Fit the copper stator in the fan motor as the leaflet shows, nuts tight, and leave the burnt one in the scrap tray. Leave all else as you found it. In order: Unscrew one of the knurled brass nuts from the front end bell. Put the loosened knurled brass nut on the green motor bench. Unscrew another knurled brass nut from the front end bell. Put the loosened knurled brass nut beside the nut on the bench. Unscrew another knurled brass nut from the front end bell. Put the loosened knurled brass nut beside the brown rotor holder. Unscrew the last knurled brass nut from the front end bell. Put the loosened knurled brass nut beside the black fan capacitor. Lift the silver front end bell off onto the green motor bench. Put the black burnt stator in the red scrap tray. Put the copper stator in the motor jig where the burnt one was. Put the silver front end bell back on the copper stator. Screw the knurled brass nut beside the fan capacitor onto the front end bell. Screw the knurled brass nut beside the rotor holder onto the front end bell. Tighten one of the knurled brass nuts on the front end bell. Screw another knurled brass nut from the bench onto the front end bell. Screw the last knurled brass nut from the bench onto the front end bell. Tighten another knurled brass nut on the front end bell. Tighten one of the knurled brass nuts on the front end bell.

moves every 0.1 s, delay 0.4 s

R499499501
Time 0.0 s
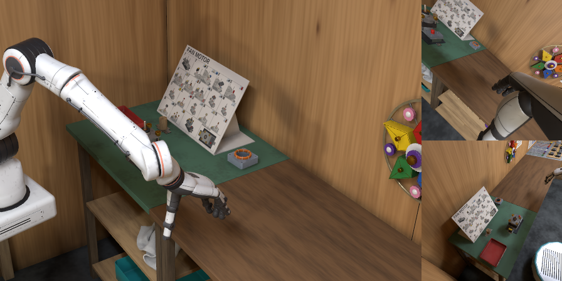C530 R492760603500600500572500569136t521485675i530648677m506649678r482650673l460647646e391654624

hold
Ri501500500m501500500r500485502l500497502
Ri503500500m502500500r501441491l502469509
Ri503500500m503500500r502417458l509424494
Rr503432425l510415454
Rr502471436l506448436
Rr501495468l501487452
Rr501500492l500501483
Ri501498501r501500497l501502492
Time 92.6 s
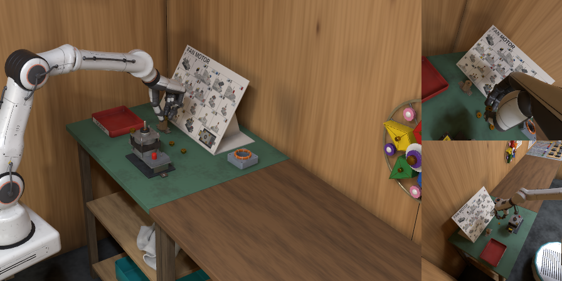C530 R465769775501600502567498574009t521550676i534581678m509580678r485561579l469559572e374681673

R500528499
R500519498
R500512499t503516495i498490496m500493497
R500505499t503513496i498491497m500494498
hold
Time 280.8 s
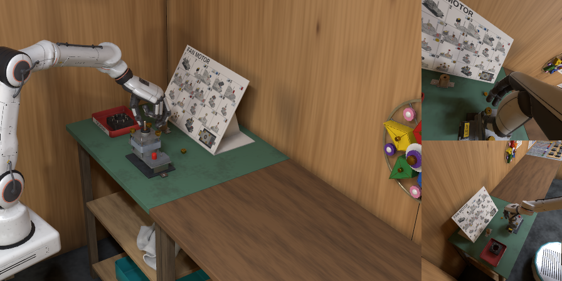C530 R452768759500600499600500507036t521538676i534595678m509595678r486557594l470555585e363678669

R511500508t502510499
R512500502t501511499
R511499496t500511498
R506499491t498507499
R501499487t497504499
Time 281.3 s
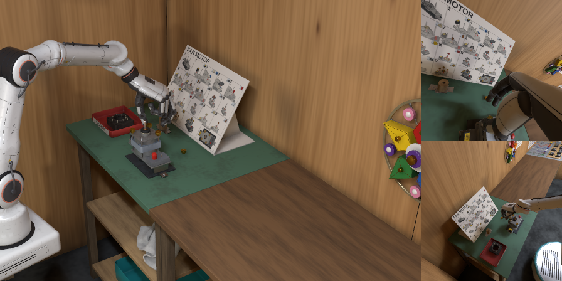C530 R457768763500600499600500506042t522531678i534595678m509595678r486557594l470555585e366679673

R498499485t495500500
R496499485t493496501
R493499486t493492501
R488501489t493488502
R486500493t493483503
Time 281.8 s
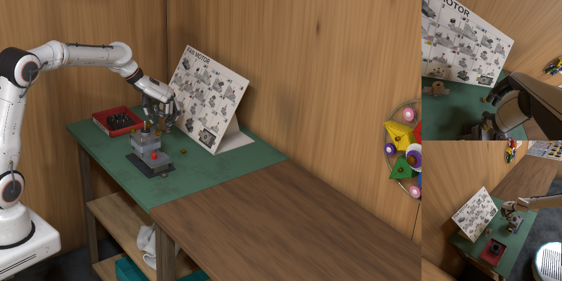C530 R460768761500600500600500506026t526547675i534595678m509595678r486557594l470555585e368680674

R487500500t497481503
R493500507t501486502
R498501511t503490502
R500500509t504500500
R500499504t505505500
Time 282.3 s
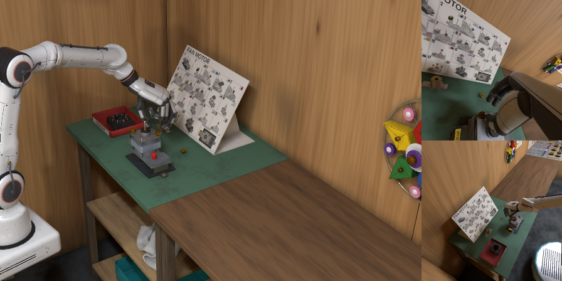C530 R456768756501600500600499506031t517542676i534595678m509595678r486557594l470555585e364678669

Rt504508499
Rt503509499
Rt503510499
R502499502t503511499
R504499506t503512498
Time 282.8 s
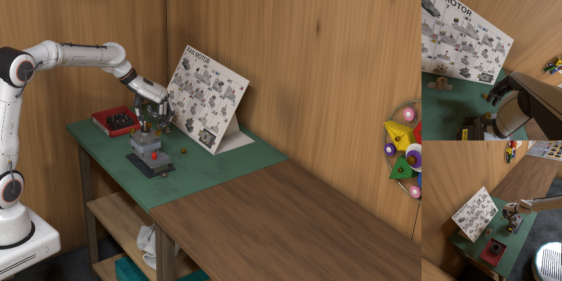C530 R455768760500600499600500506043t520530677i534595678m509595678r486557594l470555585e365679671

R507499509t504513498
R512498508t503514498
R513499502t500512498
R511499496
R505499491t498496500
R500498488t498493501
